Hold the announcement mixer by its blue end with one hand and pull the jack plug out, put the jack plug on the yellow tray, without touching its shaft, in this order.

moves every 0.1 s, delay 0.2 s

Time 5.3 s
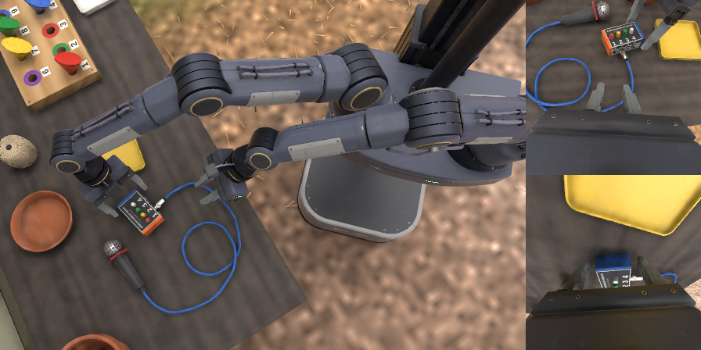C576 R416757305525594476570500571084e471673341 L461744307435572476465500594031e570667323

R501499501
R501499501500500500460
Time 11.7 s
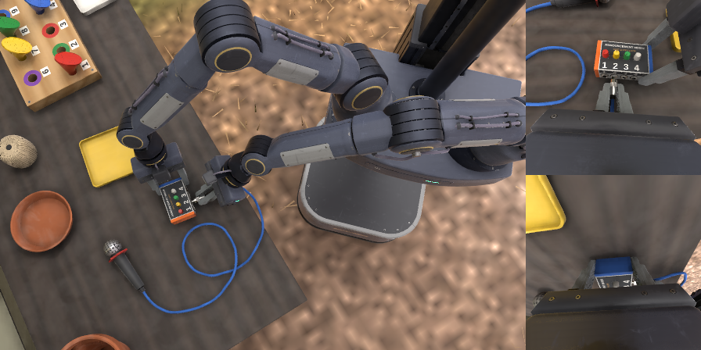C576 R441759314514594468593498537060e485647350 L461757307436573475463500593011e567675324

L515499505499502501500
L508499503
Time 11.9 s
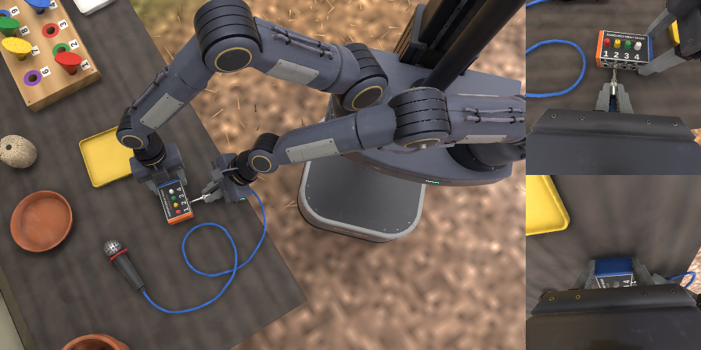C576 R440758314512594468594500535060e485647350 L465757308436573475464500593011e568670327

L504499501
hold
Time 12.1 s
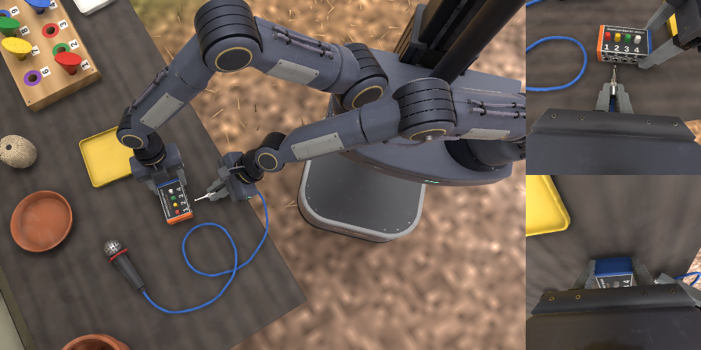C576 R440758314512594468594500535060e486647350 L467757309435572475465500594011e569668328

hold
R494494498499497500500 L498499500
R486490495499493500500 L495499499
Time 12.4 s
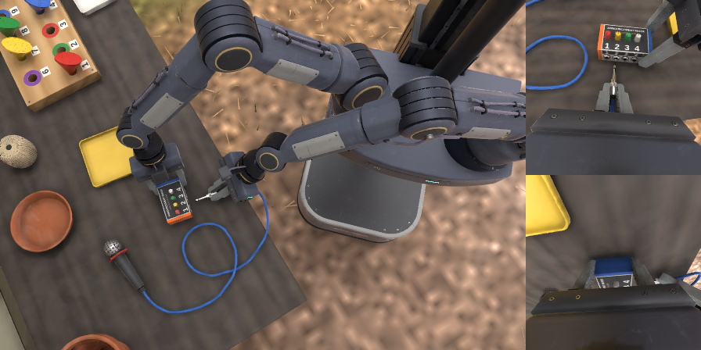C576 R440758314512594468594500535060e486647350 L467757309435572475465500594011e569668328

R479491492500489500500 L491500497
R476495490500486500500 L489500496
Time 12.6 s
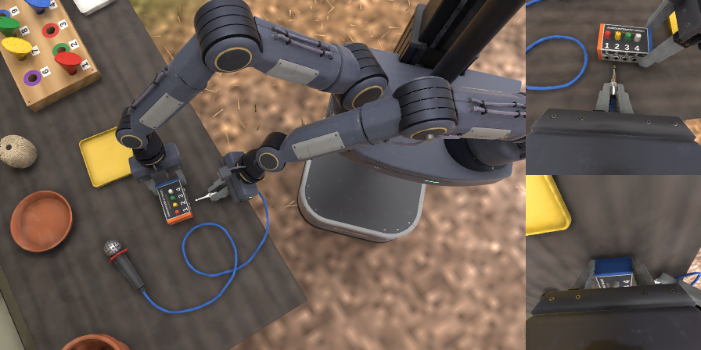C576 R437757313514594468592500539060e484648349 L465756309435572475465500594011e568670327

R473497489499484500500 L487499495
R472498490499484501500 L487499495
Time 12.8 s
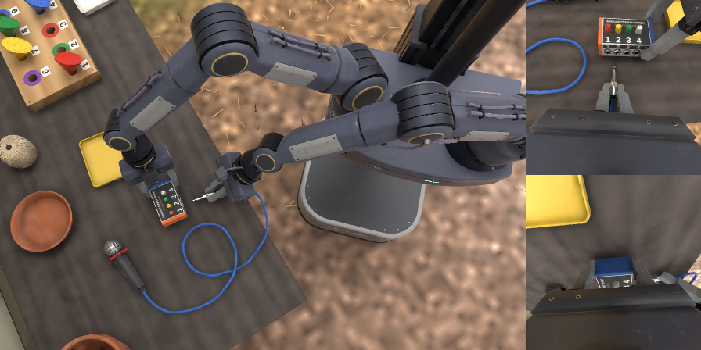C576 R433756311516594470589499546060e481653347 L464757308435572475465500594011e567672325

R474500491499485501500 L488500496
R477501491499487500500 L489501496
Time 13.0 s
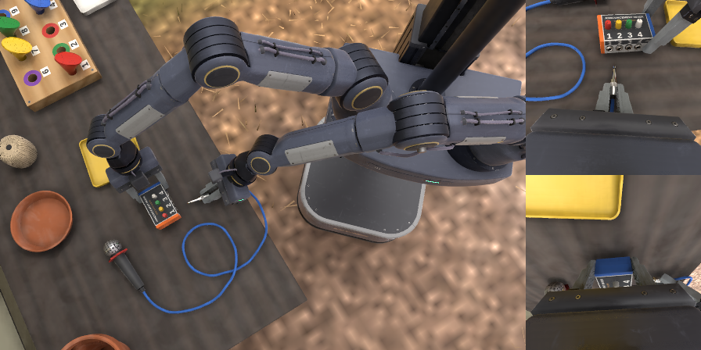C576 R427756309520594472582499557060e477659345 L460757306435572475465500594011e566676323

R483504493500491500500 L492503497
R489507496500495501524 L495504499500500501525
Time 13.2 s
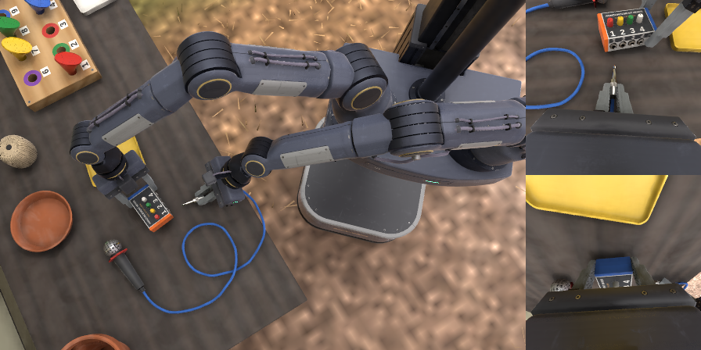C576 R421756307523594474575500566060e474667343 L457757306435572476465500594011e566680321

R496504498
R500500500500499500500
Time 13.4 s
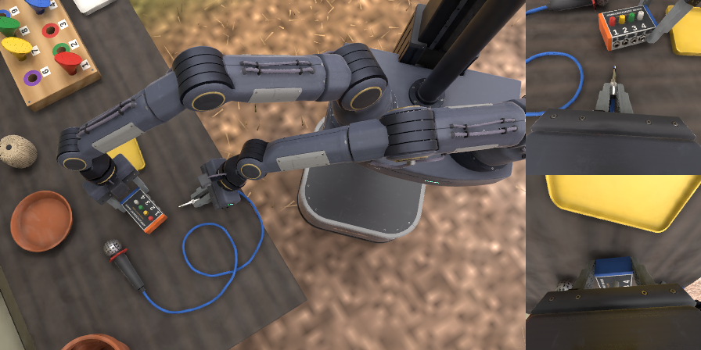C576 R417758305524594476571500571060e472672341 L455758305435572476465500594011e565683321

hold
L501499500
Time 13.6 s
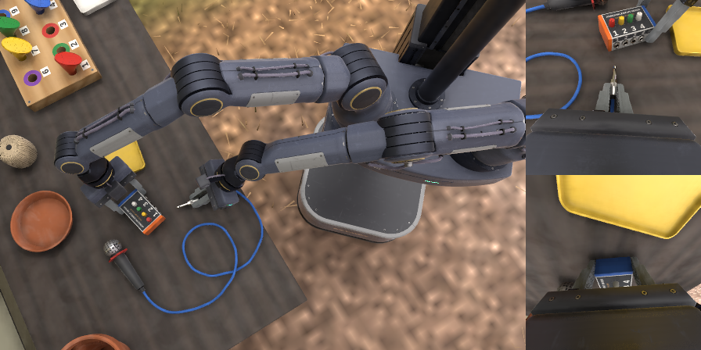C576 R416759305524594476571500571060e471673341 L455759305435572476465500594011e565683321

hold
hold
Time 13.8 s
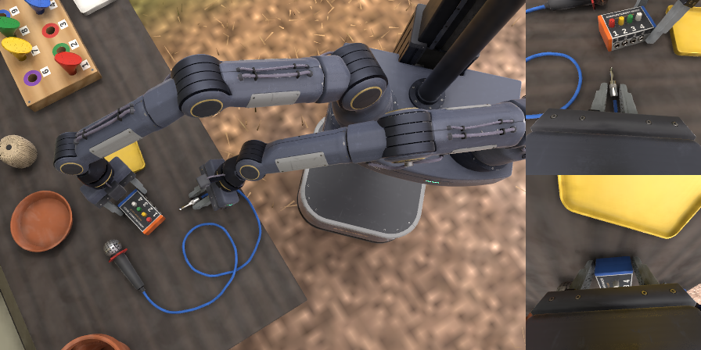C576 R416758305525594477570500571081e471673341 L455759305435572476465500594035e565683321

hold
R499485503500496503500 L508486503
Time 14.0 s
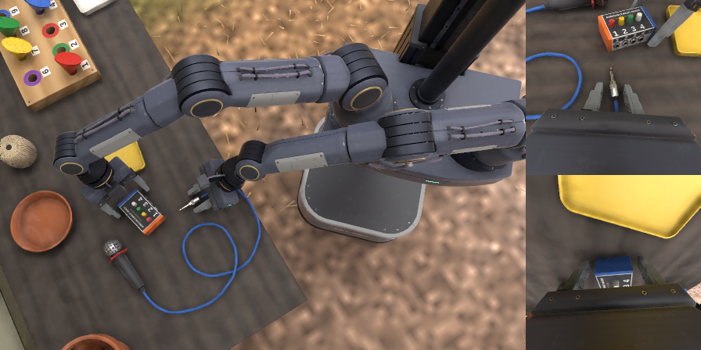C576 R416758305525594476570500571084e471673341 L455759305435572476465500594036e565683321

R498472505500490506500 L516472503e509467503
R501466506500486508500 L523463500e515457501
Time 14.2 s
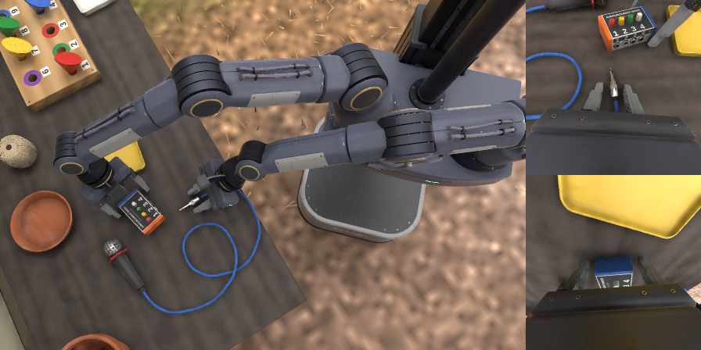C576 R416757305524594477569501573084e472671341 L456757305435572476465500594036e565680321

R505469505501485508500 L529464495e520456496
R510475503501484509500 L533466486e524457490
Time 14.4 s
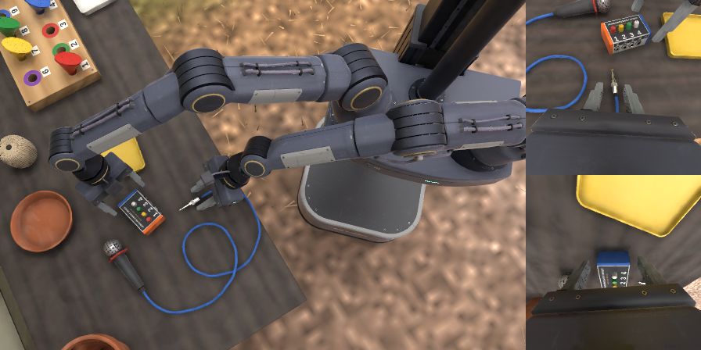C576 R416749306520596479560504580084e474666342 L461749305435572475465500594036e569670322

R515482503501483509460 L536471477e526462486
R519488502501483509460 L537476472e527468482
